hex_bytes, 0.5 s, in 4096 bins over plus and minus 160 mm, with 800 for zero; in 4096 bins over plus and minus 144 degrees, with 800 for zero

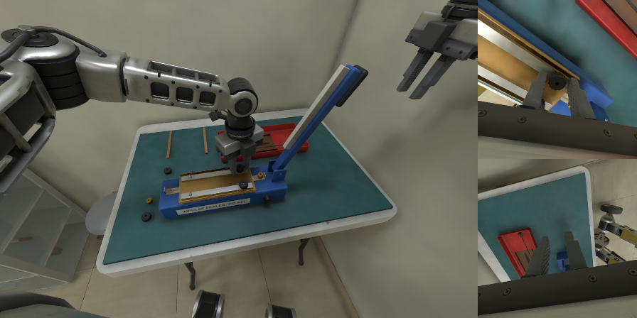R 358 173 361, 0 100 0, 19 0 -98, 24. L 2 385 332, 0 100 0, 83 0 56, 33. Base. Head 9 47. Camera 496, 0 73 68, 100 0 0

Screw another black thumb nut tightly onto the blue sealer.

800800800800800800C8A80080080080080085FFF4800800800800800
